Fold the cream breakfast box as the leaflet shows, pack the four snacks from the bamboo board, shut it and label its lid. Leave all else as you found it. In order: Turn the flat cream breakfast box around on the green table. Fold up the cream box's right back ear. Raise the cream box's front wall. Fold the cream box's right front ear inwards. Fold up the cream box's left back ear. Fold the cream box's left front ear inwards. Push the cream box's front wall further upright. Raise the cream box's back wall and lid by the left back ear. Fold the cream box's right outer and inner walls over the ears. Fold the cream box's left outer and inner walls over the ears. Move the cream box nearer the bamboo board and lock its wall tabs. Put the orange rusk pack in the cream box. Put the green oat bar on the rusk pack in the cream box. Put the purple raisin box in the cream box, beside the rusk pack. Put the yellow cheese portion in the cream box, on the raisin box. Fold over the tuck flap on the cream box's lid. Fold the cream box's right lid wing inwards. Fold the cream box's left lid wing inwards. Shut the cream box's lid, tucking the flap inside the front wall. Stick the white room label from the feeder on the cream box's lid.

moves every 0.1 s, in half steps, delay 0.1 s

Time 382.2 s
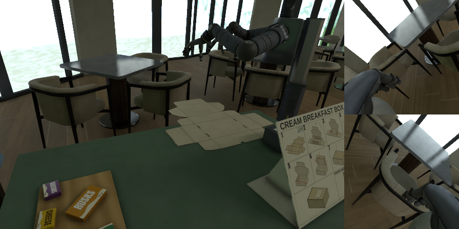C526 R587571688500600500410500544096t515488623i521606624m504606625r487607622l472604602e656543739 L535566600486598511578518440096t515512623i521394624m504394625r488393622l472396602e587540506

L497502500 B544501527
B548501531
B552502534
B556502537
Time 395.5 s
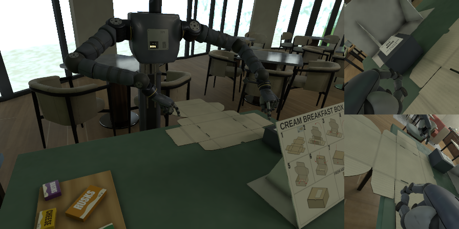C526 R497618484507600500600493507000t533578594i528610622m505541564r490537559l478537555e393557493 L628620502502599483488517598000t532422594i529390622m505460564r490463559l478463554e611547607

R504554499 L500554503
R504560499 L497560503
R504548499 L499548501
R503538500 L497540503
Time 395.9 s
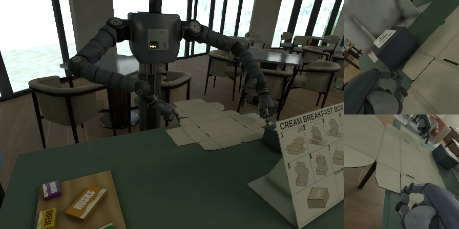C526 R498629484507600500600493507000t533578594i528610622m505541564r490537559l478537555e396562494 L628631503502599483488517598000t532422594i529390622m505460564r490463559l478463554e609553604

R500530500 L497530503
R500518500 L499516501
hold
L500508500
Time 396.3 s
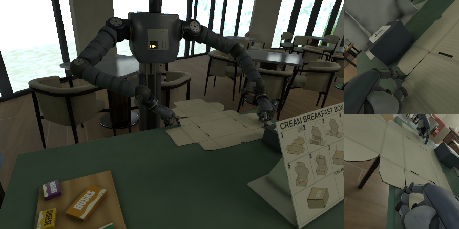C526 R498633484508600500599492507000t533578594i528611621m505541564r490537559l478537555e396564495 L627634503502598482488518598000t532422594i528389621m505460564r490463559l478463554e609555604

Ri501499500
R500506497 L499506501i501502501
R505504485e512492492 L494504508i501503501e504488502
R506504468i500498501 L485504516504502502500
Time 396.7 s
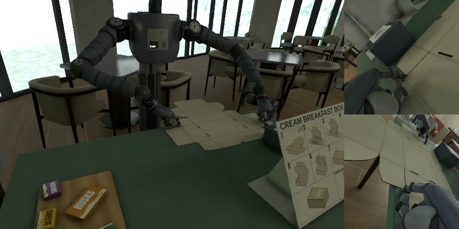C526 R498633483508600500599492507000t533578594i530611621m505541564r490537559l478537555e397564494 L627634504502598482488518598000t532422594i529388621m505460564r490463559l478463554e609554604

R501504450500506503500 L481504523506502500500
R491504440500512500500 L479502527506500500500i500504501
R483504431500522497500i497496502 L470502530507500502500i501506502
R479508427499532496500 L460502531507500502500i501506502
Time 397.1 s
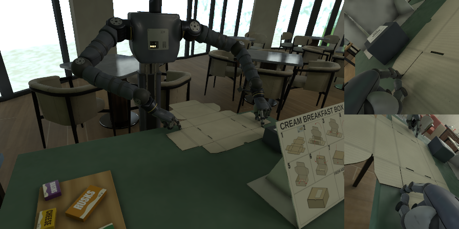C526 R498633471510599500599490499000t533578594i531611621m505541564r490537559l478537555e398563494 L623634509502599484488516598000t532422594i528388620m505460564r490463559l478463554e610550608

R479508424499536496500i497496501 L451502529508502500500
R481508426499536493500i497496501 L445502526i501506502
R485510421497538494500 L441502521506500500500
R492510420497538494500 L438504518507500502500i502506502
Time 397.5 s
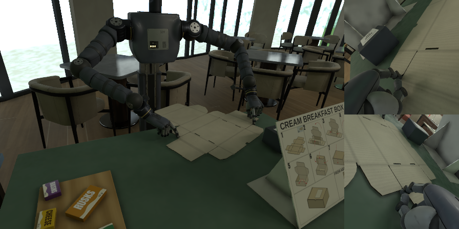C526 R494634456515599496595484473000t533578594i529610621m505541564r490537559l478537555e396565495 L612634514502599487488513598000t532422594i528390621m505460564r490463559l478463554e609549613

R502510419496536493500e523508495 L438504516507502502500
R509510418496534493500i498497501 L440504514506506500500
R514510420496530496500 L438504518507518499500
R516510426496528496500i498497502 L437504523508528500500i501505502
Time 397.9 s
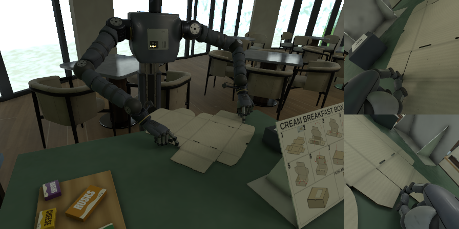C526 R496635439520597490585478452000t533578594i528609621m505541564r490537559l478537555e402567494 L600633517501599489493511599000t532422594i529390621m505460564r490463559l478463554e609549616

R516510434496526496500 L435504524507534502500
R517510444497522497500 L434504522506538500500
R515510454496516498500i499498501 L432506524504538499500
R514510462497512500500 L434506525504538499500
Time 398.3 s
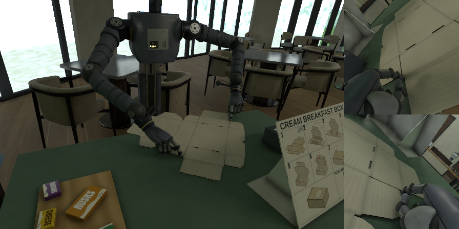C526 R500636427522596484576472441000t533578594i528609622m505541564r490537559l478537555e411570494 L586633522499600491518509598000t532422594i529391622m505460564r490463559l478463554e610546615

R517508471500508500500i499499500 L434506528506538500500
R519508480500504500500i499499500 L435508532506538500500
R522508491500498503500 L442510534503536500500
R521506497500494503500i500499500 L447510534503532500500i502504501
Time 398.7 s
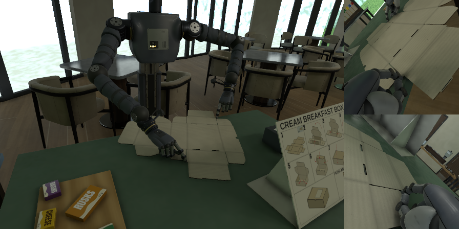C526 R504636423523596482574471440000t533578594i527610621m505541564r490537559l478537555e417571493 L573633528497600491543509590000t532422594i528390621m505460564r490463559l478463554e610544615

R520504501501494501500i501498501 L459510529504526499500
R515504502501496501500i502498501 L471508518504520499500i501502501
L485502508i499497499
Ri502497501 L494500503i499496499
